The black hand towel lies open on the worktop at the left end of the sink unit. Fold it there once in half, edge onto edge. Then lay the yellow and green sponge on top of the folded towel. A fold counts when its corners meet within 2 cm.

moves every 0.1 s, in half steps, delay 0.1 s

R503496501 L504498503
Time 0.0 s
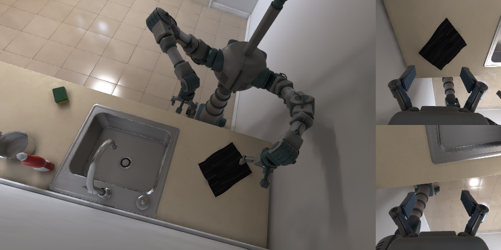C564 R527720373500600500406500534096e492653444 L600693291500600500406500533096e650659352

hold
R499496503499502498500
R495492503496506497500
R491488505495508496500e497500515
R487486505493510492500e495500524
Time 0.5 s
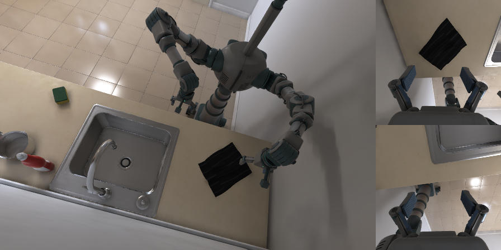C564 R525720373501600498407502537096e491653447 L600693291500600500406500533096e650659351

R484484504490514490500e490504531
R480480505488518486500e487508539
R478478506487520484500e488512544
R475476505483522482500e486516549
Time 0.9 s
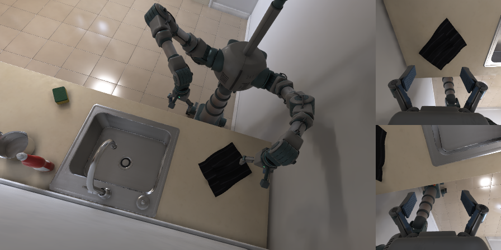C564 R521716374510599489413514547096e488655457 L600693291500600500406500533096e650659351

R473474506481524478500e482524554
R473472506479526475500e481530556
R473470506477526472500e482536558
R474470503478526469500e481542556
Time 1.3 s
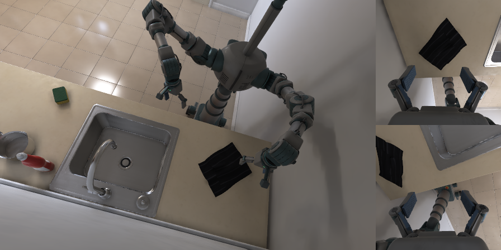C564 R514711375524593472427537558096e484662471 L600693291500600500406500533096e650659351

R478468501475526464500e480552555
R480468497474524462500e480560550
R484466495474522457500e479570544
R488466491472522454500e479576537
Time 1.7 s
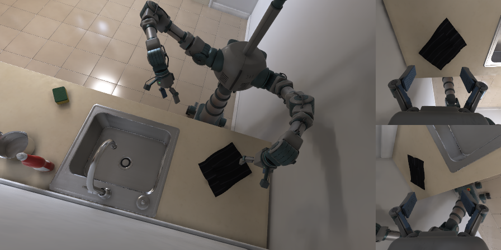C564 R509705375541575449454566560096e479676483 L600693291500600500406500533096e650659351

R492464486473518451500e480582525
R501462481473514448500e479588512
R507462476475510447500e478592494
R514464472478506448500e478594478
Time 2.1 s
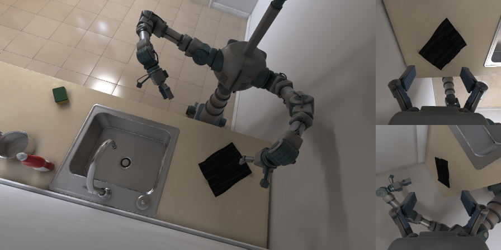C564 R507697370557543430492588547096e475695486 L600693291500600500406500533096e650659351

R521470468482502448500e479596463
R530478460488496450500e482594444
R539492451497490454500e487586423
R555506442506482462500e490576405
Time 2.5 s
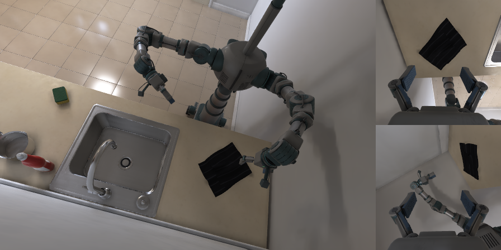C564 R512692362568510427527589538096e471714475 L600693291500600500406500533096e650659351

R574524436516474471500e497558387
R591538433522470481500e503538379
R606548436527466492500e512522374
R620554444531464503500e520502372
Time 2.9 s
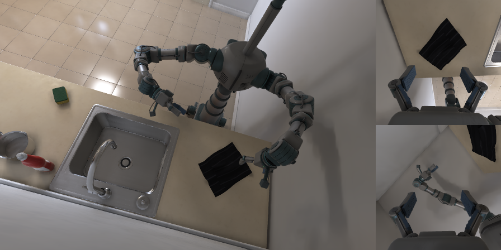C564 R527698349581503441535578552096e471723455 L600693291500600500406500533096e650659351

R629554453533466514500e527480372
R630558462532468524500e535464378
R624560472531470531500e543452384
R614562482530472538500e549438395
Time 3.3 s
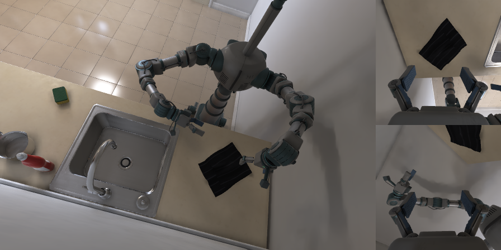C564 R558712336593525472508561579096e479716421 L600693291500600500406500533096e650659352

R595564490528478546500e555426405
R574564493524484551500e561422416
R553562493521488555500e565416427
R533556493518492556500e571414438
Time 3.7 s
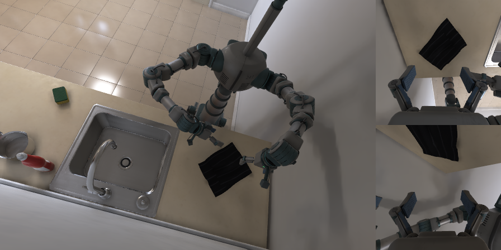C564 R577727333581559495476541588096e492699402 L600693291500600500406500533096e650659352

R513546490513498557500e571414451
R496538489511502556500e571420463
R479528487506506556500e572426469
R468516484502508554500e569430480
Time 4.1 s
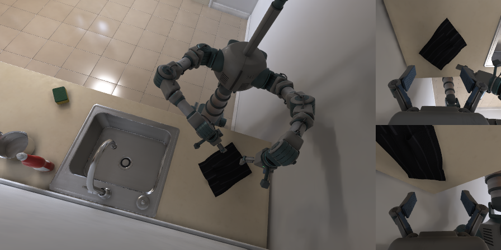C564 R579737331549587503462518591096e507681394 L601693291500600500406500533096e650659352

R461504483501508550500e567434488
R456494483499510547500e563444490
R456486483496512541500e556454494
R457482485495510537500e551462497
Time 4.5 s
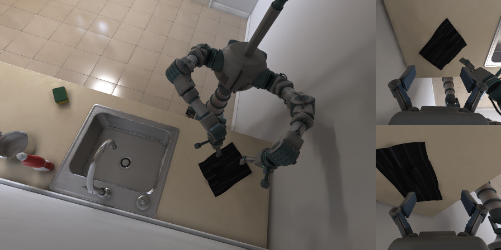C564 R571738327518598502464505593096e517670393 L601693291500600500406500533096e650658352

R461480487495510532500e545468498
R467478491494508526500e537476497
R474480494496506521500e530482500
R479484496497506515500e524490498
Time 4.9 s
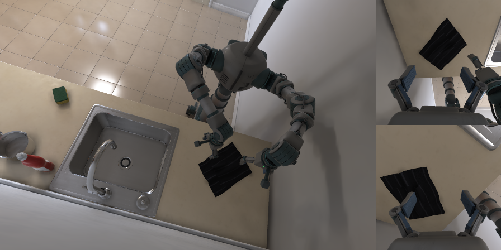C564 R562734323492600497471500596096e528661394 L601693291500600500406500533096e650658352

R487488498498504508500
hold
hold
hold
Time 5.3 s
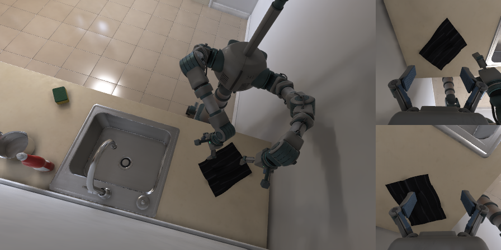C564 R559733322486599496474500596096e530659394 L601693291500600500406500533096e650659352

hold
hold
R500494504
R501494506
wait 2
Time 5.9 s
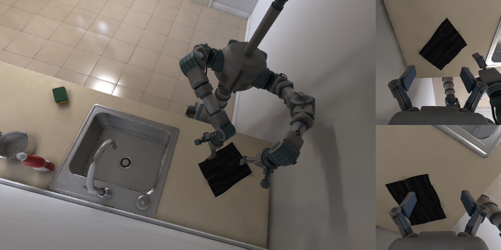C564 R560732322487599496473500596096e530659394 L601693291500600500406500533096e650659352

hold
B502495505
B507483518
B513469534
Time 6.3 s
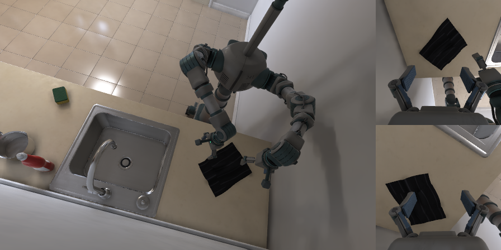C564 R561732321486599496471500596096e527659392 L603693290499600500405499531096e649659352

R484500504500500500500 B517459545
B519455549
B517460545
B512471533
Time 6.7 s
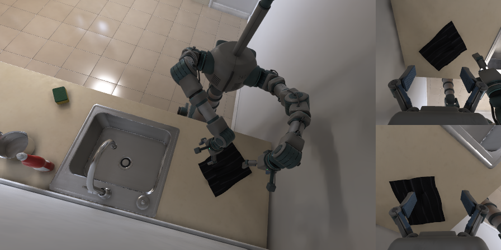C564 R557732314487599494460500591096e518659383 L602693289500600500402500519096e642659356

B506487516
hold
hold
hold
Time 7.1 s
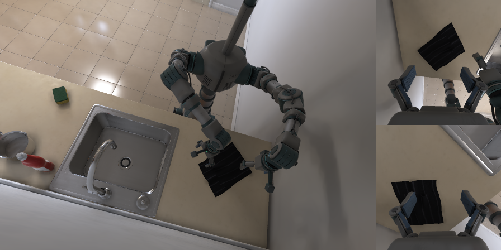C564 R557732312487599494455500590096e516659376 L604693288500600500401500515096e643658357

hold
hold
hold
hold
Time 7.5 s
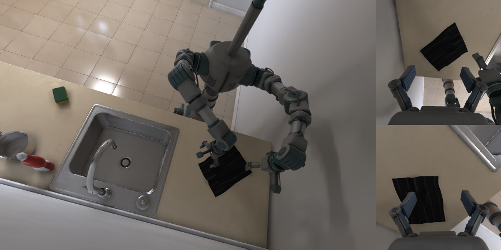C564 R559732311486599494456499590096e516659376 L606693288499600500401499515096e642659357

hold
hold
R503500501500500500494 L497512497498508501495 B500500500
R504506501499500503483 L491528490497516503487e498528482
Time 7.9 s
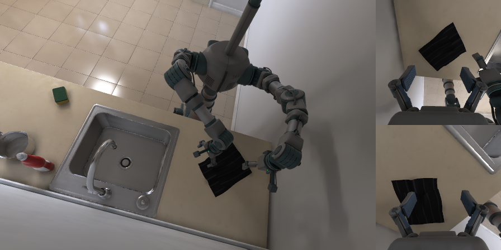C564 R557732312487599494456500590096e514659376 L603693288500600500401500516096e641659357

R503510501499498503500 L482542483495524504500
R503512501499498503484 L477550476493530504486
R501512502 L475554477492532507500
R501512502498498501484 L473554477492530507490
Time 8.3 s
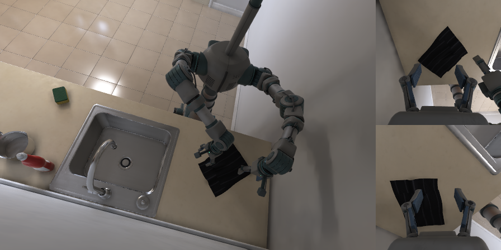C564 R558736311485599493455500589068e515660375 L598705282496600495407498537074e642665353

R501512502498498501500 L475554477491532505500
R501512502499498503485e502518487 L473554477491532505491
R501514502 L473556477494532506500
R501516502499498503486 L475554475494532506490
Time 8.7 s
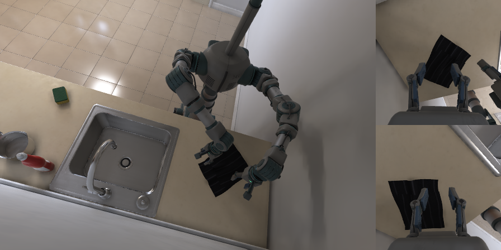C564 R558739311484598492453500589045e515662374 L593718276490599492419497559057e640673349

R501516502 L475552475491530505500
R501516502498498501493 L473554477491530505491e470544487
R501524502 L474554479492532507500e468544487
R499530503 L477552480492532507491
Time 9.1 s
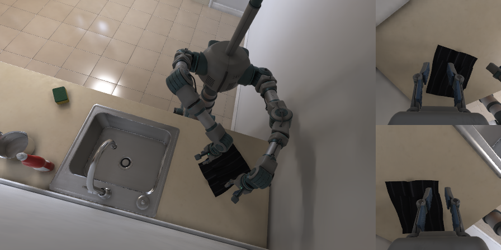C564 R559743311483598491452500588030e516663373 L588729271485598490434497575040e637680346

R499536503501500502500e501530483 L479550482491530505500
R501538502e493542479 L482550485491528505497
R501540504 L483564487493520504500
R499538503 L486576490497510503500
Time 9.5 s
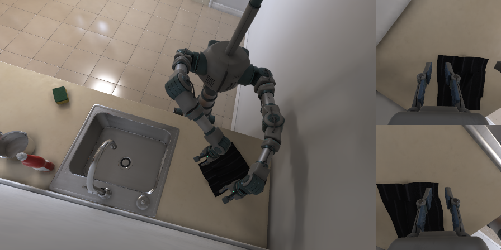C564 R559753311482598491452499588030e515670370 L583744265478597489453500588029e631692344

R499532503 L491572497
R499526503 L497562503
R499518504 L503546508
R499510504 L503530508
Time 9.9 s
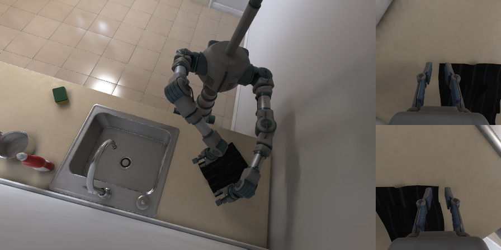C564 R559760311483598491452499588030e515673368 L582759264477597489455499589030e629701343

L502512506
R499498503
hold
hold
hold
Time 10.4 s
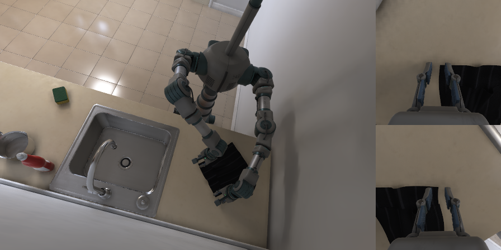C564 R559760311483598491452499588030e515674368 L582761264477597489454500589030e629702343

R501498502
R503502501 L501500508
R504504501 L501504510
R504506501 L503508509
R505508503 L503506509
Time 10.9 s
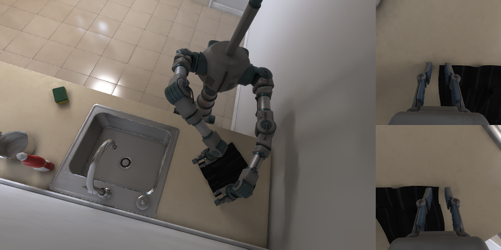C564 R559761310483598491452499588030e516675367 L582762264477597489454500589030e631702343

R503508503 L501506508
R501506502 L500506506
R501506502 L500506506
R499508503 L500506506
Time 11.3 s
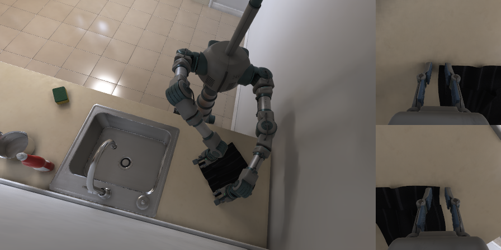C564 R560764310483598491452499588030e517676367 L582764264477597489454500589030e631703342

R499496503 L500496506
hold
hold
hold
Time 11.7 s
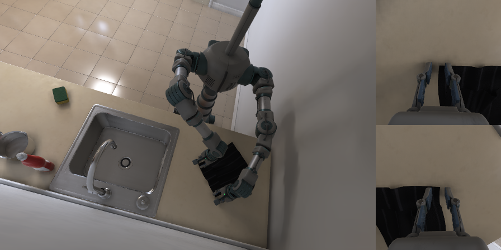C564 R560764310483598491452499588030e517676367 L582764265477597489454499589030e631703342

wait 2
L502498506
R499498503 L500500506
R499502503 L500502506
R498504501
R498504501 L499504504
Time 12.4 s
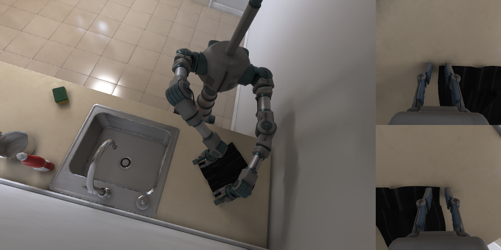C564 R560765311483598491452499588030e517676366 L582764265477597489454500589030e631704342

R498504501
R498504501498500501492 L498504507499500498492
R499504498 L497504509
R501504496500500500483 L497504509500500500486
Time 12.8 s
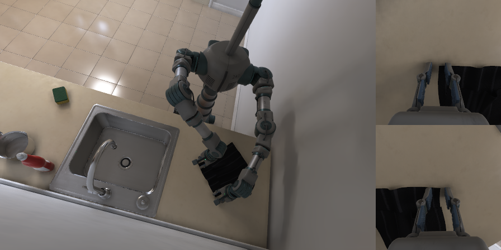C564 R560765310483598490452500588028e517677366 L582764265477597489454500589022e630704343

R503504495 L497504511
R503504495502500499494 L497504511498502501486
R504504492502500499494 L496504512
R503504495 L497504511
